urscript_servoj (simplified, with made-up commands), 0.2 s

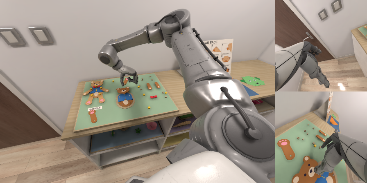R joints 100 57 -107 83 -83 102 -26, 597 -317 84, -1 1 -100, -42 -91 -1, 51, tips 11 4 134, 16 95 135, 6 47 80, -11 43 71. L joints 58 78 -13 122 81 -103 51, 564 369 334, 0 0 -100, -100 0 0, 104, tips 9 10 133, 25 -112 135, 6 -113 135, -11 -113 131. Torso joints 595. Base. Head -35 42. Camera 124 -47 500, 61 -43 -67, -57 -82 0
right: servoj([1.7449, 0.9898, -1.8755, 1.4506, -1.4528, 1.7795, -0.4572])
right: rq_move(130)
right: set_thumb([0.011, 0.004, 0.134])
right: set_index([0.016, 0.095, 0.135])
right: set_middle([0.006, 0.047, 0.080])
right: set_ring([-0.011, 0.043, 0.071])
left: servoj([1.0190, 1.3585, -0.2349, 2.1296, 1.4212, -1.7950, 0.8877])
left: rq_move(0)
left: set_thumb([0.009, 0.010, 0.133])
left: set_index([0.025, -0.112, 0.135])
left: set_middle([0.006, -0.113, 0.135])
left: set_ring([-0.011, -0.113, 0.131])
set_torso([0.595])
set_base([0.000, 0.000, 0.0000])
set_head([-0.6120, 0.7331])

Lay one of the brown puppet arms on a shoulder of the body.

right: servoj([1.7609, 1.1210, -1.9243, 1.5356, -1.4982, 1.7425, -0.5088])
right: rq_move(162)
right: set_thumb([0.013, 0.014, 0.127])
right: set_index([0.016, 0.086, 0.126])
right: set_ring([-0.011, 0.044, 0.071])
left: servoj([1.0224, 1.3582, -0.2362, 2.1280, 1.4217, -1.7970, 0.8871])
set_torso([0.594])
set_base([0.000, 0.000, 0.0002])
